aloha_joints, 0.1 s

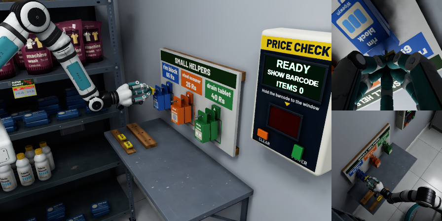R joints -11 44 114 21 -69 -7, 759 53 249, 99 -15 0, 0 -1 100, 12, tips 0 -14 146, 13 -4 146, 8 11 146, -8 11 146, -13 -4 146. Torso joints 735. Base. Camera 119 -956 663, 54 74 -40, 80 -60 -3
[-0.195, 0.763, 1.992, 0.373, -1.202, -0.129, 0.08, 0.000, -0.014, 0.146, 0.013, -0.004, 0.146, 0.008, 0.011, 0.146, -0.008, 0.011, 0.146, -0.013, -0.004, 0.146, 0.735, 0.000, 0.000, 0.000]

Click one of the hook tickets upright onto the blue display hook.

[-0.183, 0.783, 1.942, 0.364, -1.179, -0.142, 0.08, 0.000, -0.014, 0.146, 0.014, -0.005, 0.147, 0.008, 0.012, 0.146, -0.008, 0.012, 0.146, -0.015, -0.005, 0.147, 0.735, 0.000, 0.000, 0.000]
